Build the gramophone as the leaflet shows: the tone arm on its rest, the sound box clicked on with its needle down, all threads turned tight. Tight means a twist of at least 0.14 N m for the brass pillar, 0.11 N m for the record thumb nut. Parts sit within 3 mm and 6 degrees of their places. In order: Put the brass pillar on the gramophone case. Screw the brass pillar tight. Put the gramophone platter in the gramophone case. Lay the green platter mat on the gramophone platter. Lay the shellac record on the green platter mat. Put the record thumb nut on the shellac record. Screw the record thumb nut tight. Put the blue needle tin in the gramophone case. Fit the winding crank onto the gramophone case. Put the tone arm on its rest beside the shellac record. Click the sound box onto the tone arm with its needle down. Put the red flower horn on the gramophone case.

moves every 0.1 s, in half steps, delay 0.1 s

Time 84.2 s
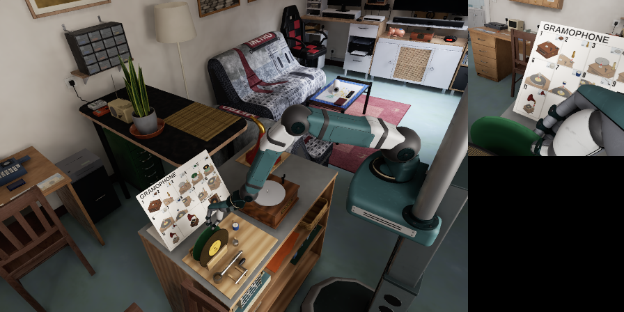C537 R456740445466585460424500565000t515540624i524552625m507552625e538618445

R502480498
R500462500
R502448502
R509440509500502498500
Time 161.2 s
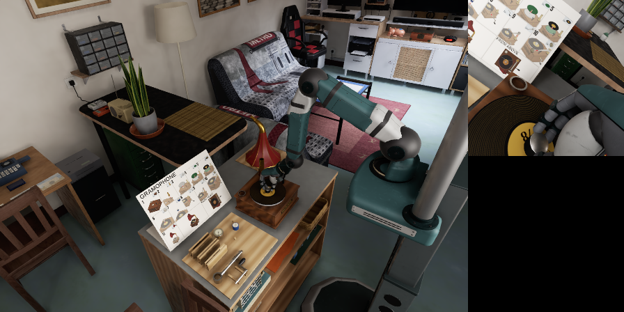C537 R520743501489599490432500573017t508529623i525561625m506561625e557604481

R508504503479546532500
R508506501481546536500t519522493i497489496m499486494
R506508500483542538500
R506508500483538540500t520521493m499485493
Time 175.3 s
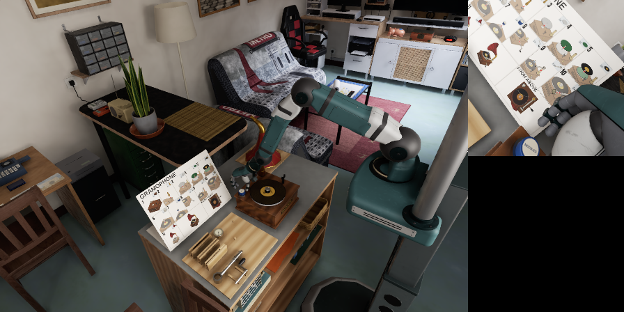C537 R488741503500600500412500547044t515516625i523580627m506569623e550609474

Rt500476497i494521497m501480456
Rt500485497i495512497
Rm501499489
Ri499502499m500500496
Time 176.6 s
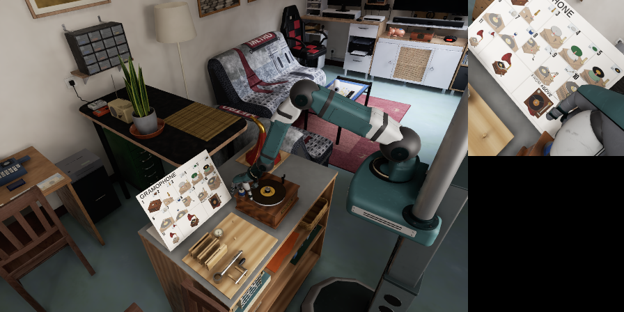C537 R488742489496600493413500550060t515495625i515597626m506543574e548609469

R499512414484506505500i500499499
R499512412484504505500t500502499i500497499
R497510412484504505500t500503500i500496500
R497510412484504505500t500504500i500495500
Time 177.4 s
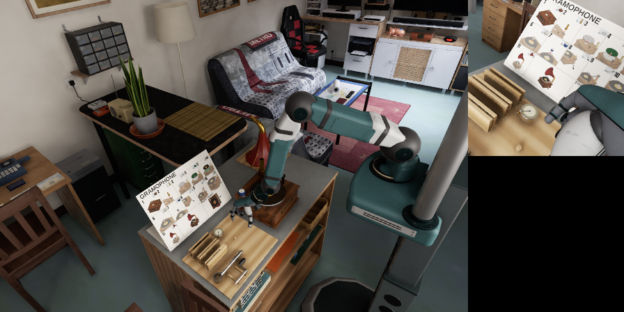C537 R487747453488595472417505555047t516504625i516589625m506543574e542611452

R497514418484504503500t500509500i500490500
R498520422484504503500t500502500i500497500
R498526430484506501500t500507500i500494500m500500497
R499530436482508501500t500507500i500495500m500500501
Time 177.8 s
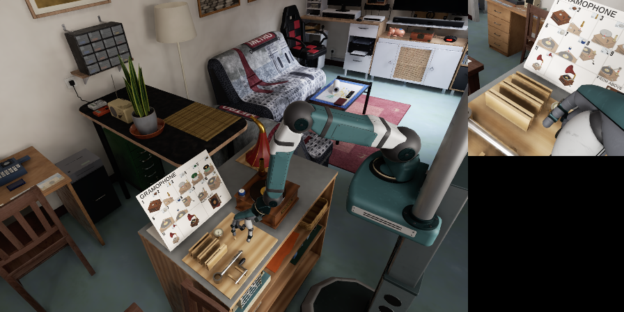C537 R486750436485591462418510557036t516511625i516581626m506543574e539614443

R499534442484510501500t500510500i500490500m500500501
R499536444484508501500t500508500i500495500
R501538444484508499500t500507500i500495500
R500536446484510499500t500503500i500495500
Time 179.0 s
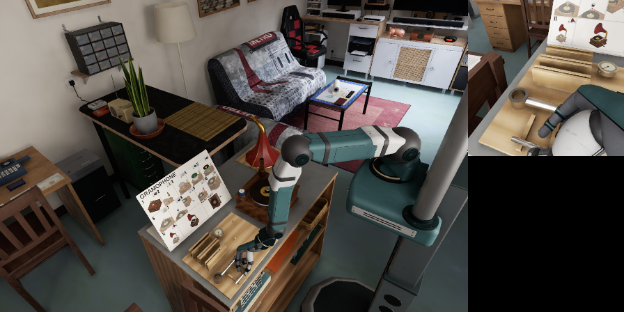C537 R486767409477578442427526563009t515530624i516563625m506544574e535633426

Rt500509498i501491497
R500500500t500509498i501492498m500500497
R500504500t500495501i499507502m500500502
R500512500
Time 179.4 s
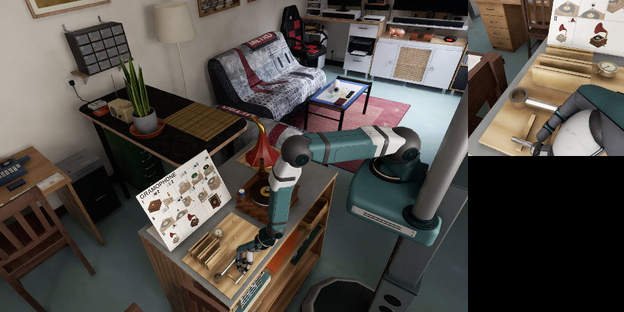C537 R486767409477578442427526563000t516538622i517554623m506544570e535633426

R500522500
R500528500t500497501m500500502
R500524500502498498500
R502516502
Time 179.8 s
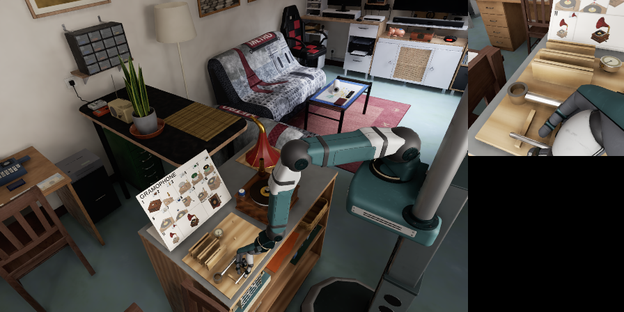C537 R485772409478578442427526563009t515530624i516564625m507544574e535637425

R500508502500500500500
hold
hold
Rt500505500i500498501
hold
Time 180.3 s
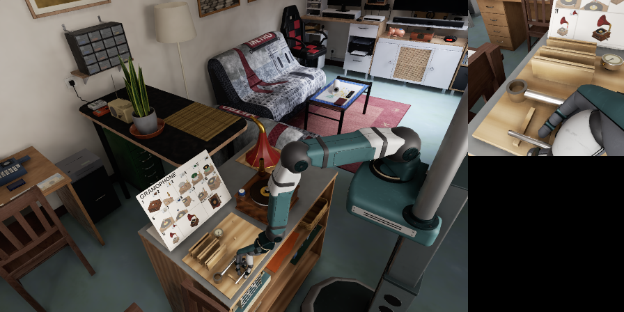C537 R485773409478578442427526563008t515530624i516562625m507543574e535639426

Ri500497500
Rt500504500i500495500
Rt499504500i500495500
Rt499504500i500495500
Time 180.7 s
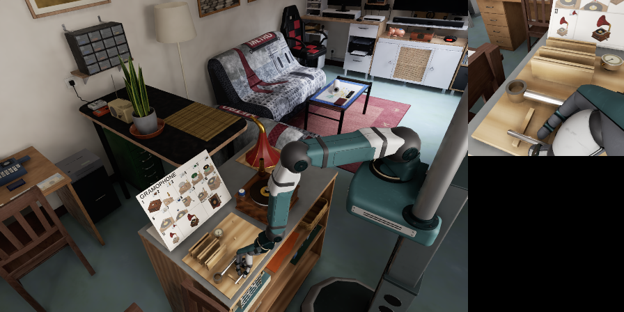C537 R485773410478578442427526563002t516535624i516559625m507543574e535639426

Ri501494500
Rt500503499i500496499
Rt501508497i501492496m500500498
Rt502513495i502488494m500500497
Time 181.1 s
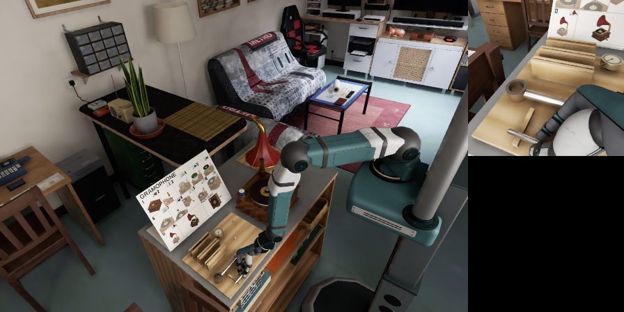C537 R485773410478578442427526563000t515536625i516556627m507543574e535639426

Rt501514495i502488494m500500497
Rt501512496i502488496m500500497
Rt500507498i501492498m500500497
Rt501508498i502491497m500500497
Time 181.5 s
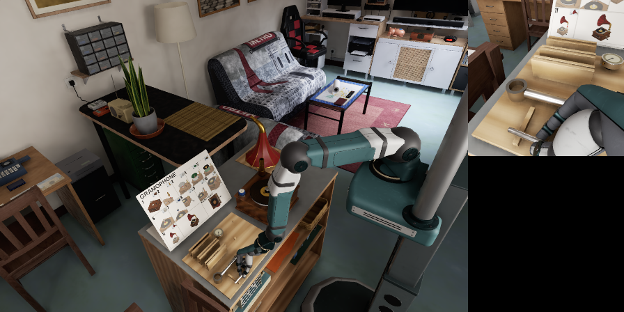C537 R485773409478578442427526563000t515538624i516555625m507544571e535639426

Rt501510497i502489496m500500497
R502500500t501513496i502487495m500500497
R502494500t501511496i501489496m500500497
R502488502502498500500t501510497i502490497m500500497
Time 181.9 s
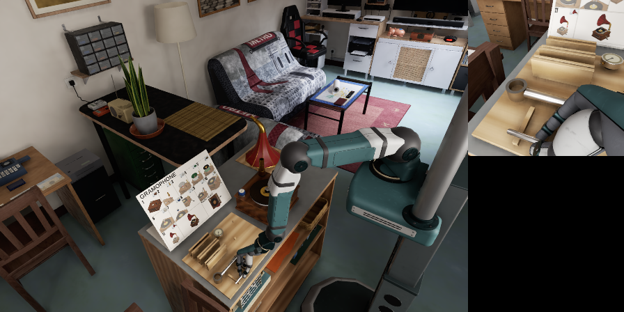C537 R486773409478578442427526563000t515537624i516555626m507544567e535639426

R507486509508492499500t501506498i501494498
R513490517516484499500i501493498m500501499
R522494526524476498500
R527498534528470498500
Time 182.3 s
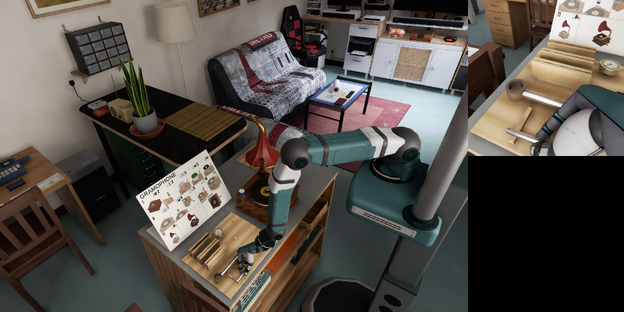C537 R487771411482582445423523560000t515537624i516556626m507544564e535636427

R531500538528468498500
R533502539528470500500m500500501
R531504540526470502500
R531506540526470504500
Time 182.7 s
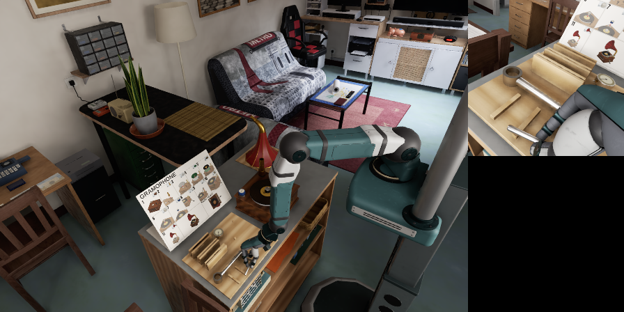C537 R494771419493591460412513545000t515538624i516556626m507545564e535633431

R531506540527472506500
R531506536525474506500t501504499i501494498
R524504528518480504500t500501500i500498500
R514504519512488503500t500499500i500501500
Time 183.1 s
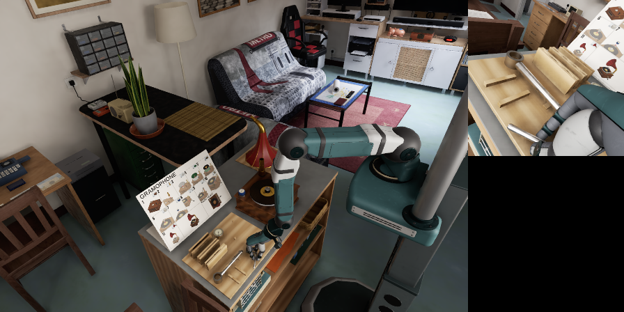C537 R501773428496597477404503528000t515538624i516556626m507545565e535633435

R507502509506494501500t500497500i500503500
Rt500501500i500500499
R502498502t500499500i499501500
R500492504t500495500i499507500m500500501
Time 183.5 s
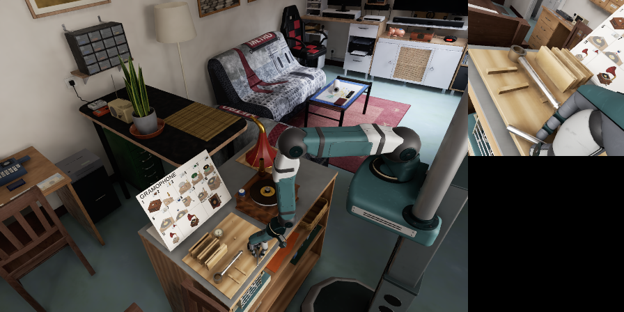C537 R503773430496598483402500522001t515536624i516558626m507545565e535634437

R501480508t500490500i499511500m500498504
R503470510500502500500t500496500i499504499m500499505
R503460512t500492500i500508499m500501504
R503456512502500500500t500496500i500504499m499501504
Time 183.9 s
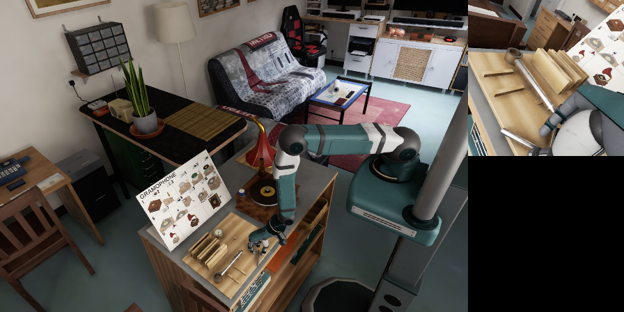C537 R503769432496598483403500523010t515529624i515565626m507543569e535630438

R503460512502500500500t500492500i500507500
R503470510
R500484506m500500501
R500494502m500499501
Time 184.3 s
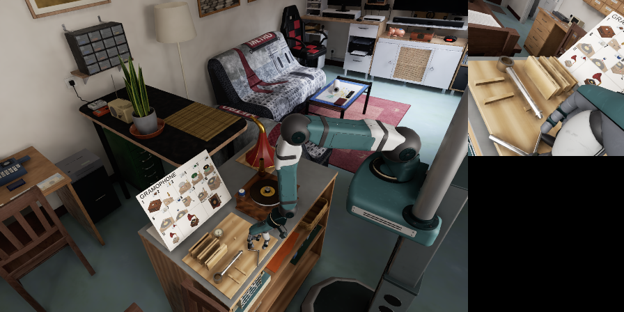C537 R504761434496599484403500524021t515522624i515572625m506544573e537622439

hold
Rm500500501
Rm500500501
hold
Rt500499500i500502500m500500501
Rt500492502i501510502m500501510
Rt500481502i503520502m499514535
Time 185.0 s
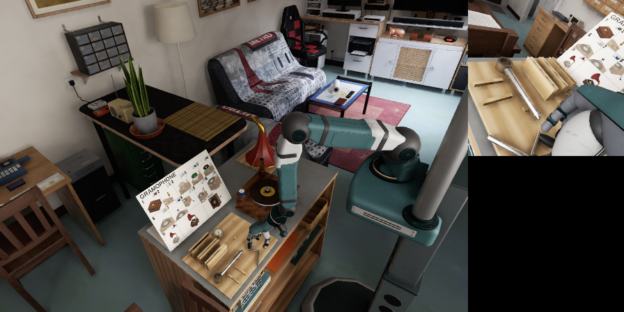C537 R504761434496599484403500524023t515521624i515573625m506544574e537621439

Rt501473499i507526499m499537546
Rt501476497i506519498m500553537
Ri506513497m502548516
Rm501527502
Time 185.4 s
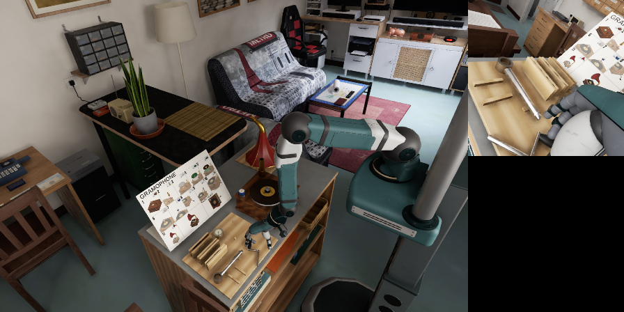C537 R504761434496599484403500524078t515495625i521600626m505576622e537621439

Rt500497499m501513500
hold
hold
hold
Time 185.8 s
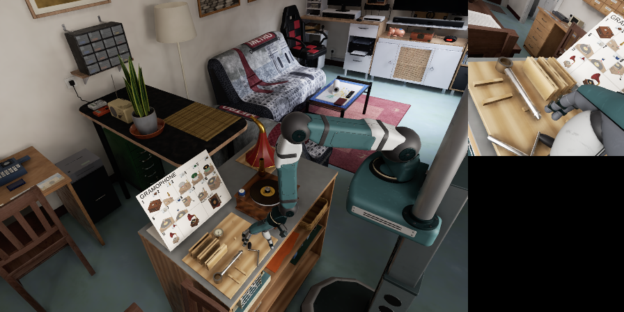C537 R504761434496599484403500524096t515488623i524606624m506606626e537621439

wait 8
Rt500504501i500497501m500498500
Rt500518502i500485501m500488500
hold
Rt500514501i500489500m500489500
Rt500511500i500490500m500489500
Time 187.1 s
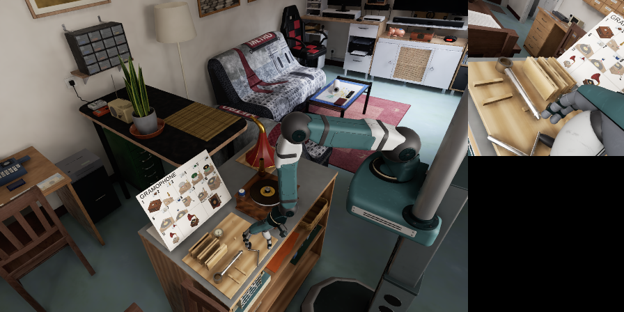C537 R504761434496599484403500524075t515503625i524591626m506595626e537621439

Rt500511500i500489500m500488500
Rt500511500i500489500m500488500
Rt500510500i500489500m500488500
Rt500509500i500489500m500488500
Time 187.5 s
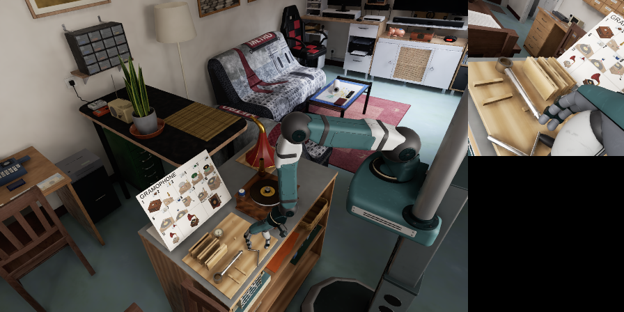C537 R504761434496599484403500524049t515516625i524579626m506581626e537621439

Rt500504500i500494500m500494500
Rt500503500i500496500m500494500
Rt500502499i500497499m500498499
Ri500499500m500498500
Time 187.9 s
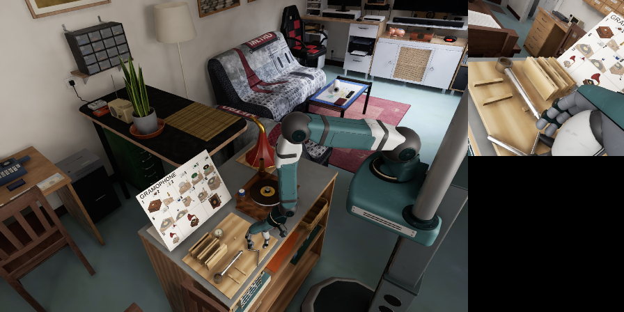C537 R504761434496599484403500524034t515522625i524570626m506571626e537621439

R487510515506494500500t500505499i499497499m500498499
R469524533514488497500t500510498i499496499m500495499
R458538546520484496500t500499500i500501500m500499500
R456550546520484496500t500497501
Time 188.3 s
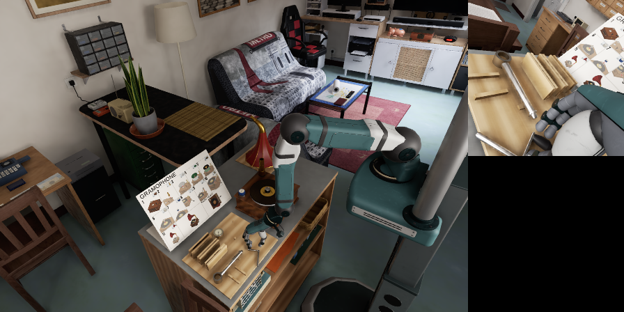C537 R500764439498600490402500518023t515529623i523566625m506568625e536623441

R469546533514488497500
R487534515i500501500
R498518504
R502508502
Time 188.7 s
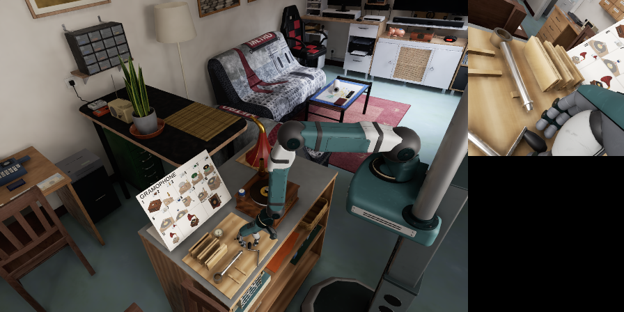C537 R494773444500600498401501511030t515524625i524569625m506569625e535632445

hold
Rt500503500i500498500m500498500
Rt499506500i500496500m500495500
hold
Rt500506499i500496500m500495500
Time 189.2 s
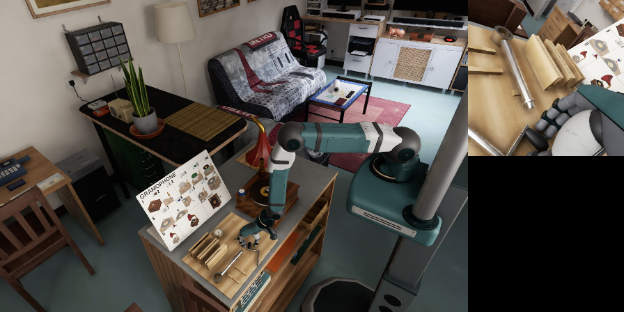C537 R495773444500600498401500511027t516525625i524568625m506567625e535633445

Rt500506499i500496500m500495500
Rt500505500i500496500m500495500
Ri500496500m500495500
Rt500498500i500496500m500495500
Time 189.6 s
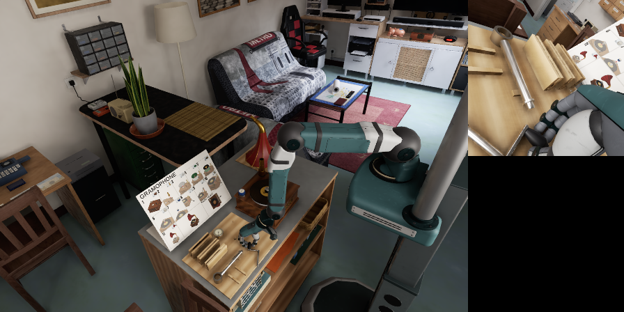C537 R494773445500600498401500511015t515532624i524563625m506561625e535633445

Rt500501499i500499500m500499499
Rt501509497i499498499m500496498
Rt501517495i499495498m499494497
Rt502520493i499493497m499492496
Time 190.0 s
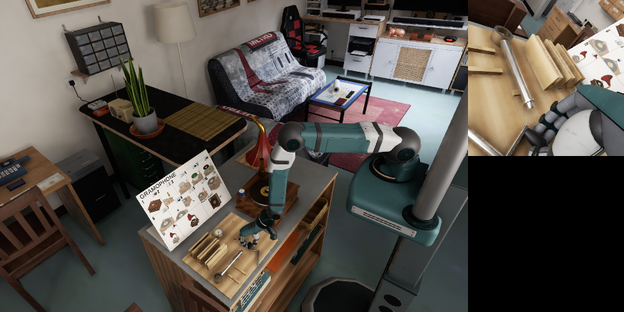C537 R495773445500600498401500511013t516533624i523561625m507560625e535633445

Rt501518494i499492497m499491496
hold
hold
R500486500
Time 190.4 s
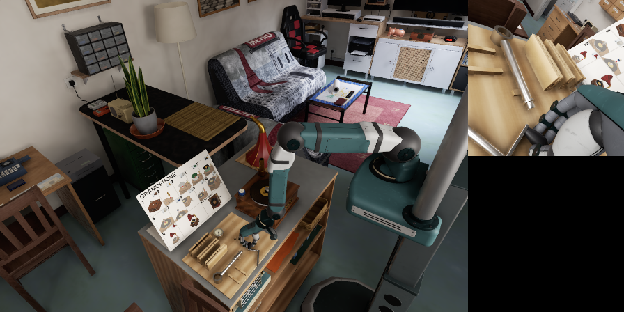C537 R495773445500600498401500511011t515534624i524561625m506559625e535633445

R500472502
R503462510
R508458519502502496500
R515446533501506494500
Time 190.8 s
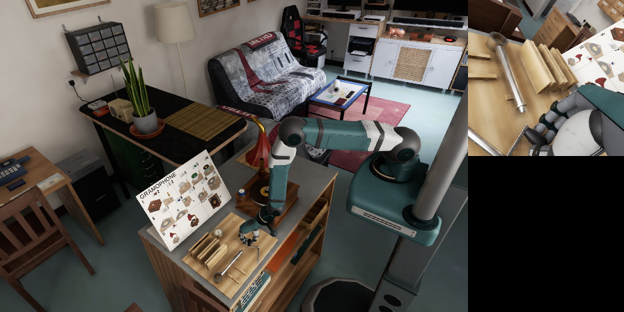C537 R495767446500600499401500512011t515534624i524561625m506559625e536629445

R522434544501508492500
R527424556501510490500
R529418564501510488500
R530414568501510488500
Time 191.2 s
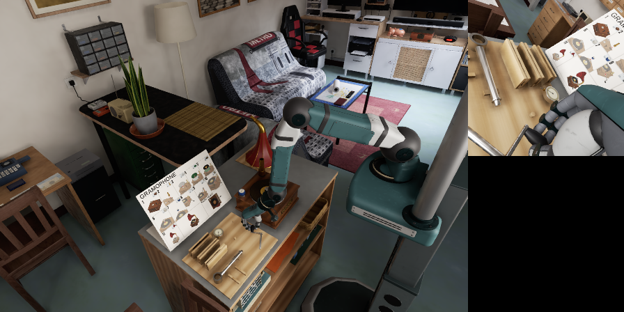C537 R500753455506600499402506518011t515534624i524561625m506559625e540615451

R530414568501510488500
R530414570501510488500
R530414572501512488500
R532424574499512488500
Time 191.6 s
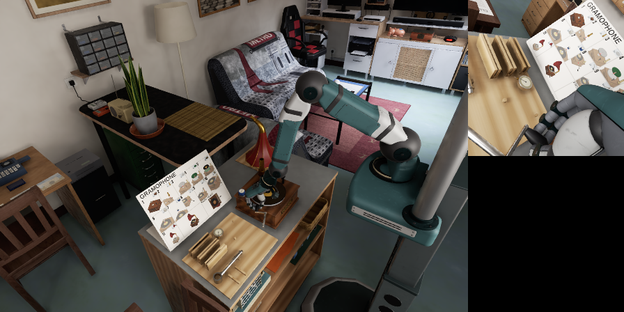C537 R506735469514599499404513525011t515534624i524561625m506559625e550597458

R535436579499514486500
R537454589499516486500
R542472597497518486500
R547488603497518486500
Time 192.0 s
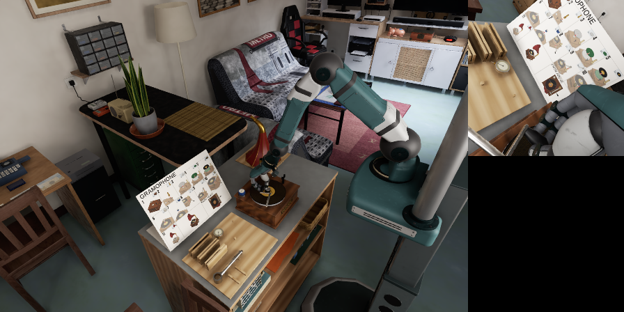C537 R514724485522597496409522535011t515534624i524561625m506559625e561586464

R547496607497518486500
R549500608497518488500
R549500608495520488500
R549502608495518488500
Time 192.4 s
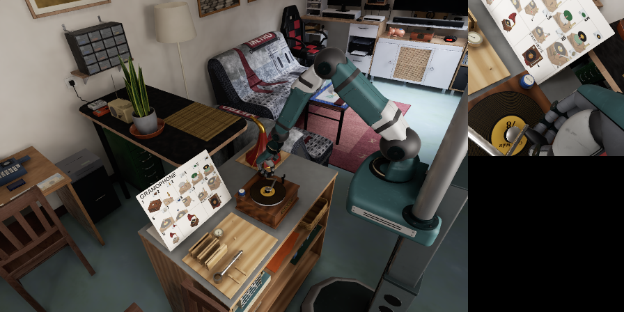C537 R524723506530595490417531546011t515534624i524561625m506559625e567586474

R549500608493518489500
R551500608493516489500
R551500608493516491500
R551502606493514491500
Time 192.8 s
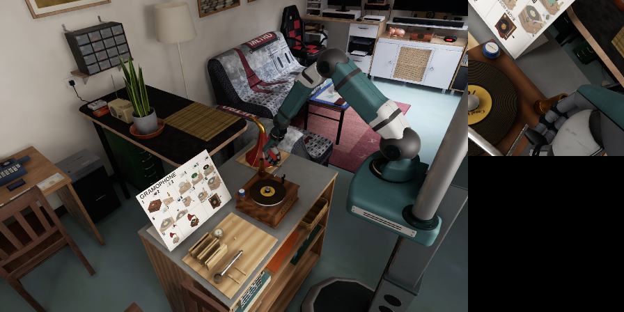C537 R534723527536591481426540554011t515534624i524561625m506559625e573590486

R551502606491514491500
R549502604491514491500
R546506599491512493500
R539524583491508493500
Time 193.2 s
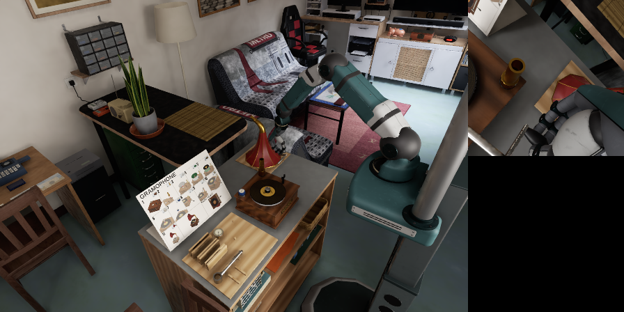C537 R544723549539587471435549559011t515534624i524561625m506559625e578598497

R531546564492504495500
R517572539494500495500t500516494
R508592519494496497500
R502606506494496497500
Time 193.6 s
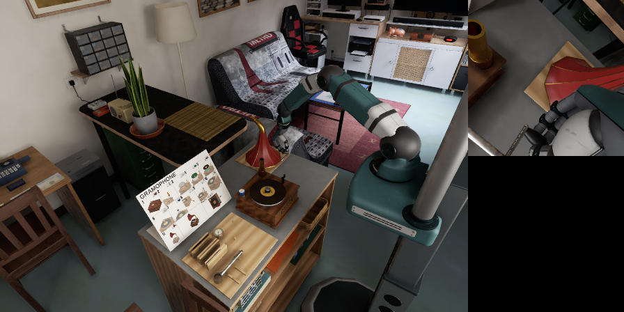C537 R550734560542583464439555557011t515534624i524561625m506559625e580613507

R500610500496496496500
R498602500496496498500
R498588498496496498500
R496570494498496498500
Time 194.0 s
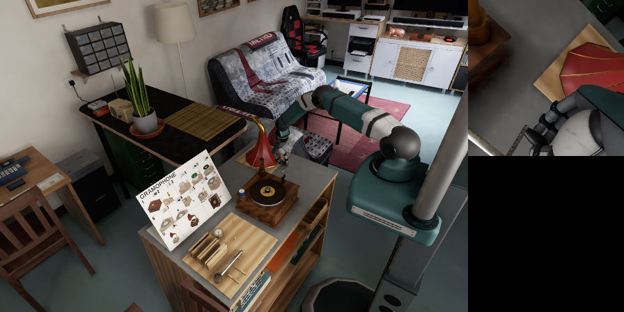C537 R550756561545580462439559552011t515534624i524561625m506559625e578634511

R493556491500494500500
R491540489
R491528489500498500500
R493514493500498500500
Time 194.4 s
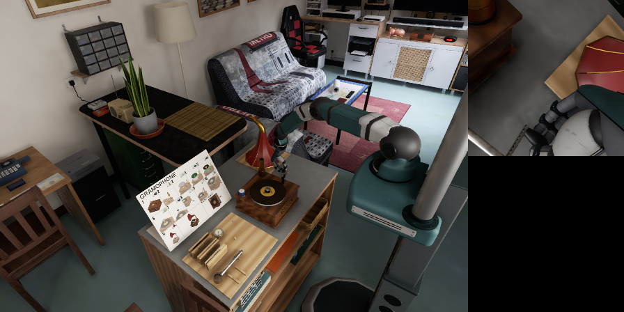C537 R549767559547580462438560550011t515534624i524561625m506559625e577646511

R498506496
hold
hold
R498498496500502500500
R496496494
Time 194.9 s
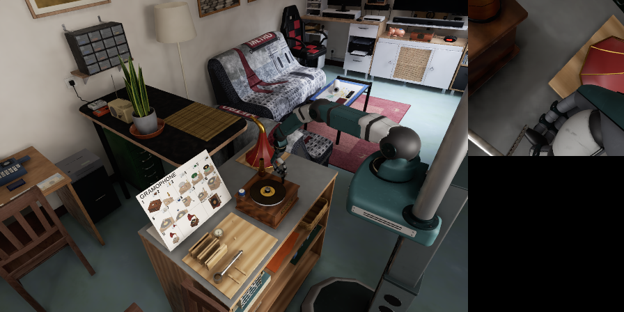C537 R548768558547580463437560549011t515534624i524561625m506559625e577648511

R493496491500504500500
R491496489500504500500
R491496489
R491498489
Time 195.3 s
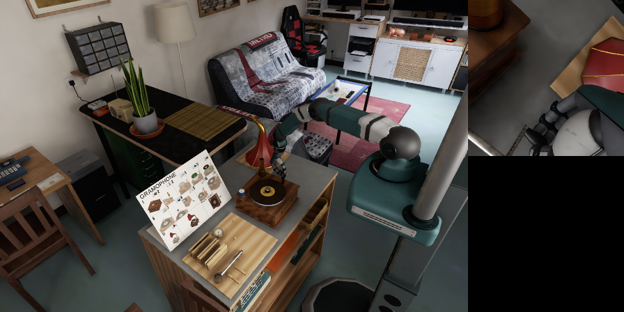C537 R547767556546580462438560551011t515534624i524561625m506559625e576646510

R493498489
R493498491
R493500493
R496500494
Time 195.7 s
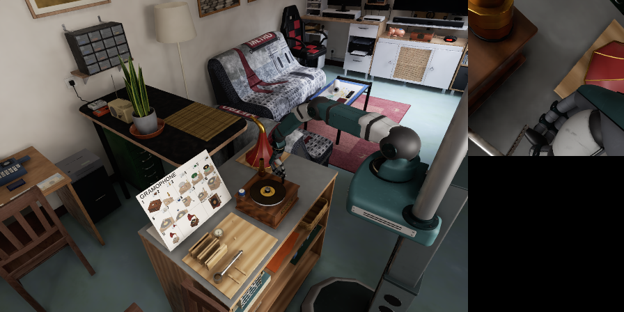C537 R545767554546580462439560551011t515534624i524561625m506559625e574645509

hold
hold
hold
R498502498500502500500t501513496m500493497
R496502494500504500500t501511497i499494498m500494497
